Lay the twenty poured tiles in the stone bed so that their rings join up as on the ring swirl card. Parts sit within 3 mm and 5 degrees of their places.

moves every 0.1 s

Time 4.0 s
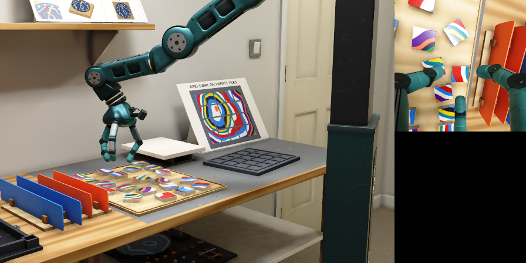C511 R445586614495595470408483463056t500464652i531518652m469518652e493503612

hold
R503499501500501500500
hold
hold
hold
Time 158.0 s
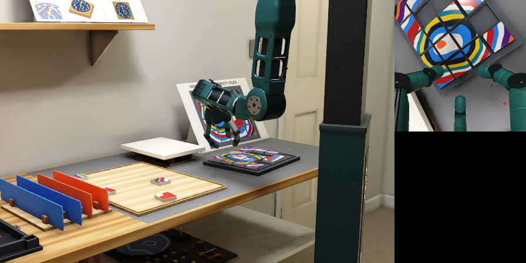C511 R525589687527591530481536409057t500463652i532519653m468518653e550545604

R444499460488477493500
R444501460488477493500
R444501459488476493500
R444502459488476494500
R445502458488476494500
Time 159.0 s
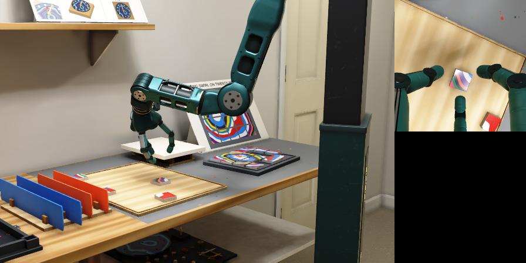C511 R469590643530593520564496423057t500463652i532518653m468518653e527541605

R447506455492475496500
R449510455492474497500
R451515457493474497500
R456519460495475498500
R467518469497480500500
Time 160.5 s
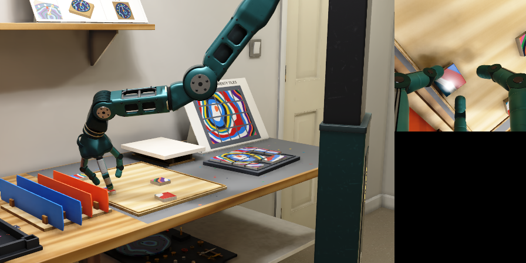C511 R438603614524594524595483473056t500463652i532518653m468518653e505530598

R500509500
R499506500
hold
hold
R501500500
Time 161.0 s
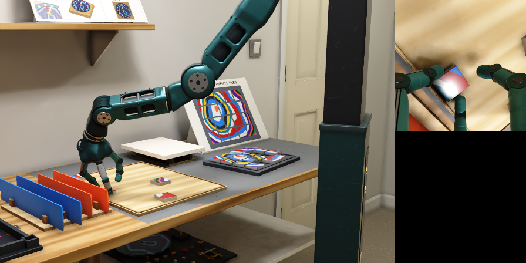C511 R437606614524594524595483473056t500463652i532518653m468518653e503529598

hold
Rt500509500m508495500
hold
hold
Rt500506500m505497499
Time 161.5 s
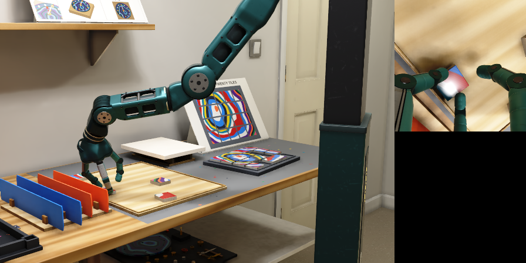C511 R438606614523594524595483473047t500472652i532518653m474515653e504529598

Rt500506501m507496499
Rt500506500m509495498
Rm511494497
Rt500506498m513492495
Rt500505497m515491494
hold
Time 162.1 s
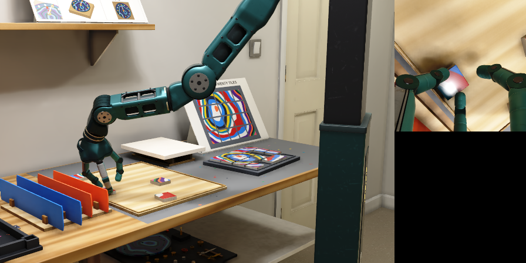C511 R437606614523594524595484473046t500472653i532518653m475515654e504529598

hold
hold
hold
R500495501
R501488502500502500500
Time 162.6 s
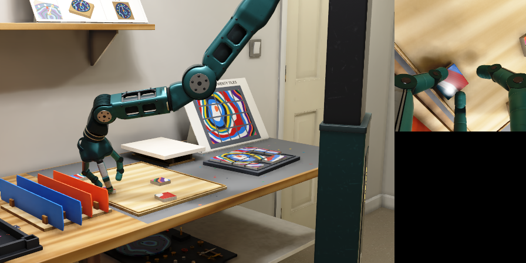C511 R438604614524594524595483473046t500470653i532518653m476514653e504530598

R506483510497514502500
R514480519494528505500
R520480526493537507500
R522480529492541507500
R524482531492543507500
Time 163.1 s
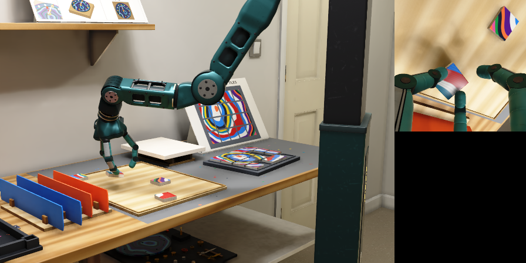C511 R446594625520598499567486427046t500470653i532518653m477513653e511534604

R525484531492543508500
R527487531493543508500
R527489531493543508500
R529491531493543509500
R529494531493543509500
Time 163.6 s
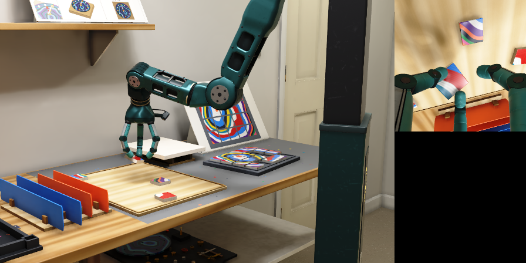C511 R459588640494598479500479402046t500469653i532518653m477513653e522539611

R530496531493543509500
R530498531493543509500
R531499530493543509500
R531500529494542509500
R532500529494543510500
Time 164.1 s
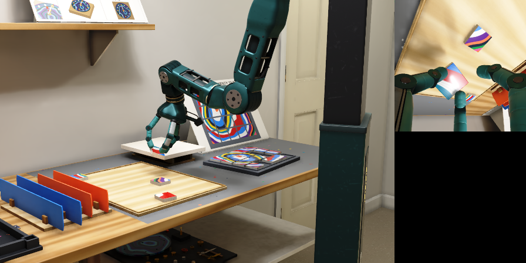C511 R474587657461591485437462433046t500469653i532518653m477513653e535542614

R532500529494543510500
R532501529494542510500
R532501529494543510500
R532501528494543510500
R532500528494543510500
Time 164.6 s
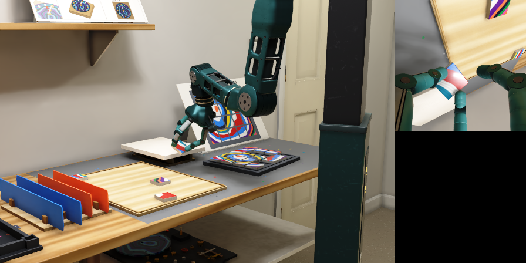C511 R490587673443581514418443498046t500469653i532518653m477513653e545544612

R532499528494543509500
R532499528494543509500
R532499529495543509500
R532499529494543510500
R533499530494543510500
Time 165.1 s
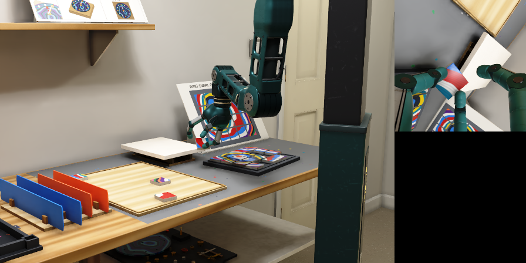C511 R507587689454575547453434559046t500469653i532518653m477513653e549545611

R534499530494542510500
R534500529493543510500
R535500529493543511500
R534501528493543511500
R535502528492543511500
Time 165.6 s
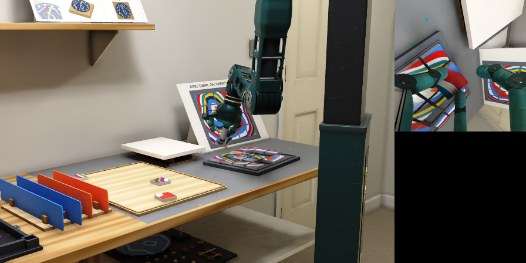C511 R526587704483577562522442578046t500469653i532518653m477513653e551544617

R535503528492542511500
R535503528492542511500
R534505527492542511500
R533507526492543512500
R531509524492543512500
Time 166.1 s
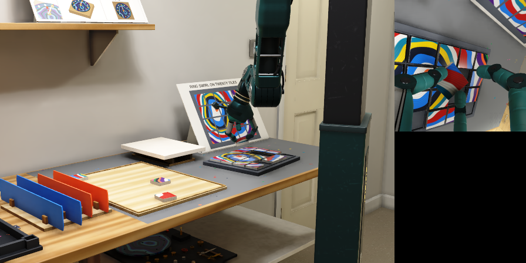C511 R545590719512585551582463543046t500469653i532518653m477513653e553540630

R530511523492542512500
R528514522493541511500
R526516519494539510500
R520515514495531508500
R514511509497522506500
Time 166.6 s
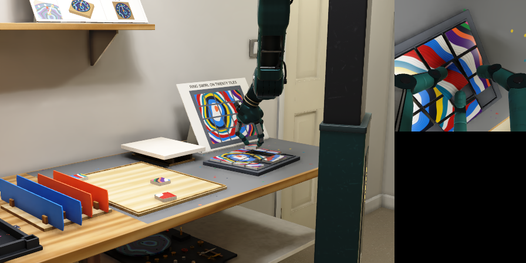C511 R558598728522594528597481485046t500469653i532518653m477513653e557534643

R507506504499511503500
hold
hold
hold
R500504498503502501500
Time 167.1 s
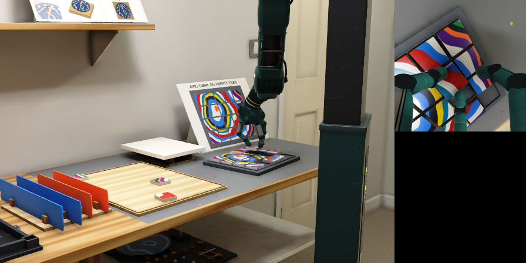C511 R559599729522594526596483479046t500469653i532518653m477513653e558533645

R500509496505505501500
R500511496
R500509499
R500507500
R500506500
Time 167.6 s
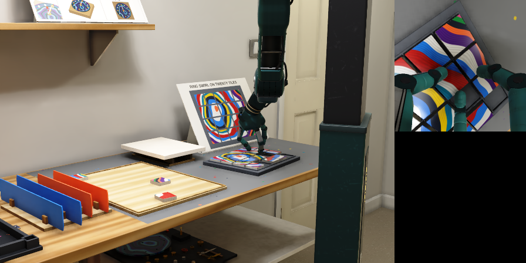C511 R559604728523593529595485474046t500469653i532518653m477513653e557534642

hold
hold
hold
Rt500502500m499500500
Rt500499500m501500500
Ri501501500m499501500
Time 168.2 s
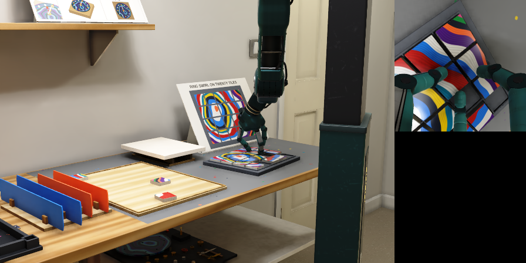C511 R559604728523593529595485474046t500469653i532518653m477513653e557534642

R500498500t500498500i502501500m499501500
R500493500t500497500i503502500m498501500
R496487498500499500500t500494500i505503500m492504500
R480481493498494500500i503502500m492505500
R463477486495487499500t500497499i501500500m494504499
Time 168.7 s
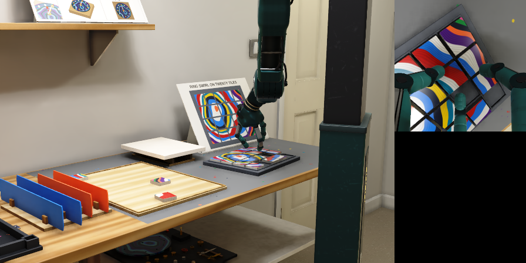C511 R556599726521593529596485478057t500464653i536521653m471517653e556535640

R449476481494483498500i498499500
R442479478494482498500i496498500
R438483476494481499500i496498500
R438485475495481500500
R438487474496481500500
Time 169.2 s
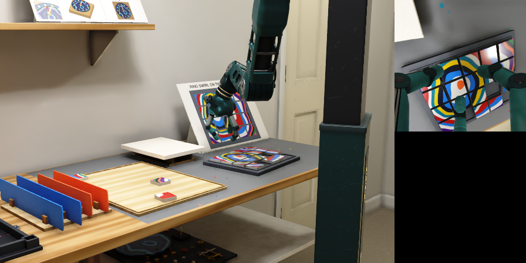C511 R526589715515595526598481511057t500463652i532519653m468518652e547537637

R438488473497482500500
R437489472498482501500
R437490471499482501500
R438490471499482501500
R439489471499482501500
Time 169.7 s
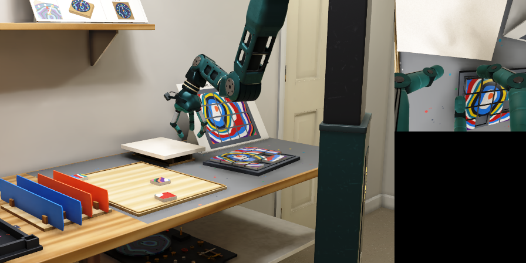C511 R494583700507596527589482543057t500463652i532518653m468518652e536536634

R439489470500482502500
R440490470501482502500
R440490470501482502500
R440489469501483502500
R440488469502483503500
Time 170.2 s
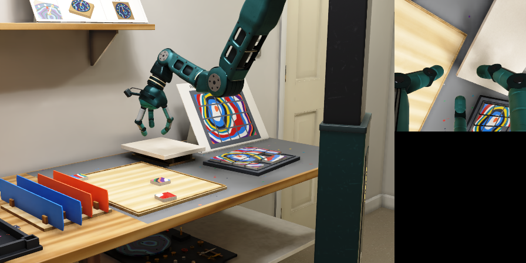C511 R465578685497596529573483566057t500463652i532518653m468518652e522532633

R441488468503483503500
R442488467503483503500
R442487467503484504500
R442486466504484504500
R443487466504485504500
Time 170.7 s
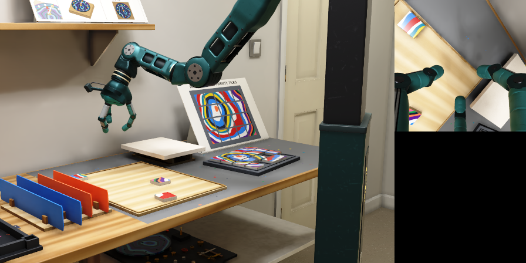C511 R434572668483593531551481584057t500463652i532518653m468518652e506524629

R445487467505485505500
R448486468505486506500
R460489474504489505500
R473492482503492503500
R487496491
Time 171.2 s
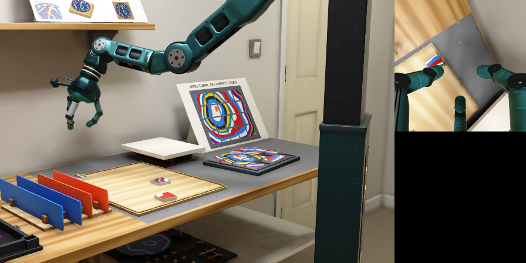C511 R407565651468589533531477592057t500463652i532518653m468518652e492514624

hold
R500500501500500501500
hold
hold
R500504499e500504500
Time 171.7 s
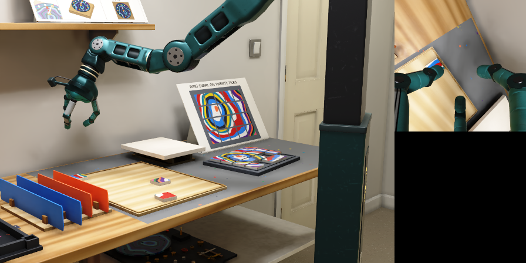C511 R406565651467588533530477592057t500463652i532518653m468518652e492514624

R500510499e500510500
R501517500e500517500
R500523500e500520500
R500526500e500521500
R500524500e500521500
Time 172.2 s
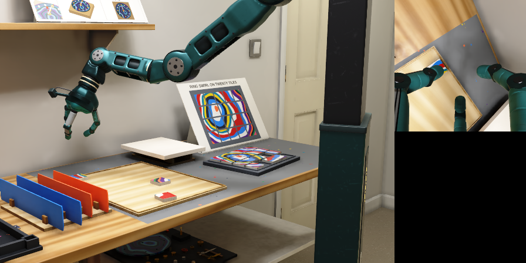C511 R406575651467588533530477592057t500463652i532518653m468518652e492522624

R500521500e500521500
R500520500e500521500
R500521500e500521500
R500521500e500521500
R500520500e500521500
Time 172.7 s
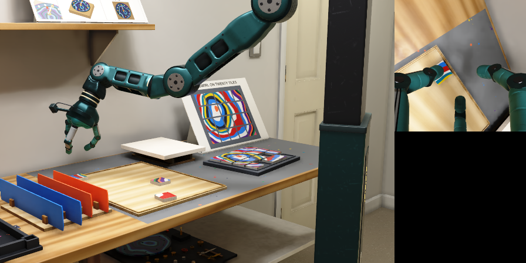C511 R406586651467588533530477592057t500463652i532518653m468518652e492533624

R500520500e500521500
R500520500e500521500
R500521500e500521500
R500520500e500521500
R500518500e500521500
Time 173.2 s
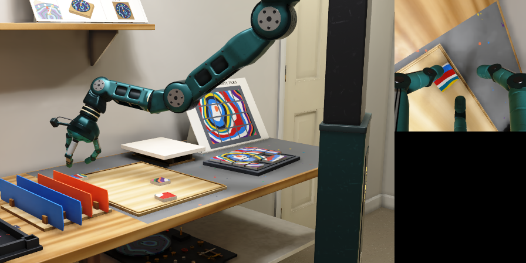C511 R406597651467588533530477592057t500463652i532518653m468518652e492544624

R500512500e500519501
R500506500
hold
hold
hold
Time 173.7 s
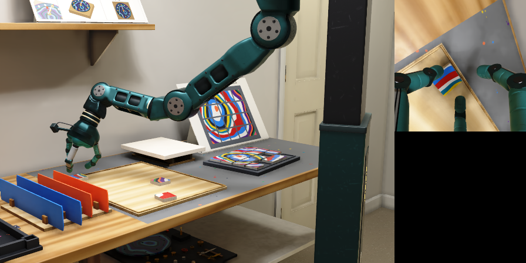C511 R406600651467588533530477592057t500463652i532518653m468518652e492548624

hold
R501505500
R501510500
R501512500
R500511500
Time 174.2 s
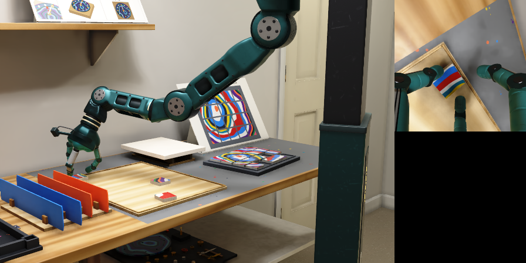C511 R406603651467588533530477592057t500463652i532518653m468518652e492549624

R500509499
R500506500
R500503500500499500500
hold
R500500500
hold
Rt500510500m508495500
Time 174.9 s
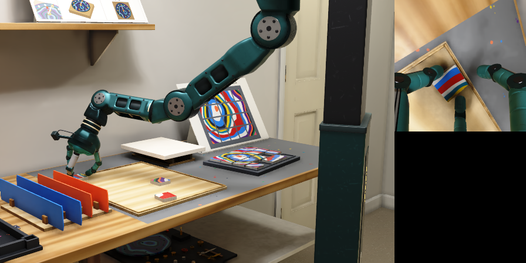C511 R406606651466588533530477593057t500463652i532518653m468518652e492549624

hold
Rt500508500
Rt500507500m506497500
Rt500506500m508496500
Rt500506499m509495498
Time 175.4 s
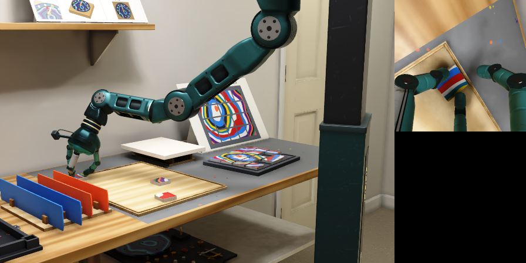C511 R406605651466588533530477593046t500473653i532518653m474515654e492549624

R500502500t500506498m511493497
Rt500506497m513493495
Rt500506496m514492494
hold
hold
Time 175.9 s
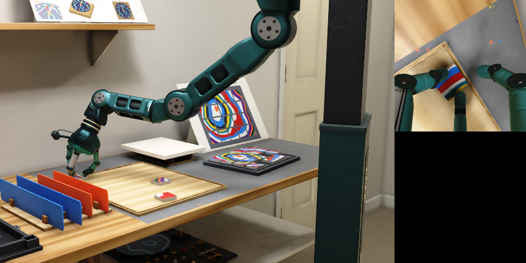C511 R406605651466588533530477593046t500471652i532518653m475514653e492549624

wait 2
R500500500
R500495500e500494500
R500487500e500486500
R500479500e500479500
R500474500e500477500
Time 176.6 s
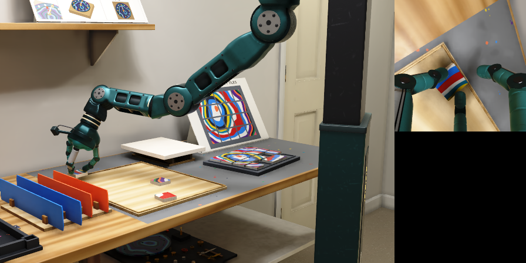C511 R406601651467588533530477593046t500470652i532518653m476514653e492544624

R500471500e500478500
R500474500e500479500
R500477500e500479500
R500480500e500478500
R500479500e500478500
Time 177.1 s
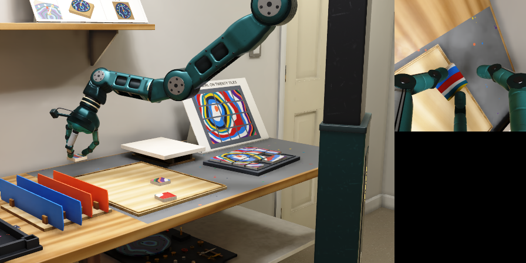C511 R406588651467588533530477593046t500470652i532518653m476514653e492533624

R500479500e500478500
R500478500e500478500
R500478500e500478500
R500477500e500478500
R500478500e500478500
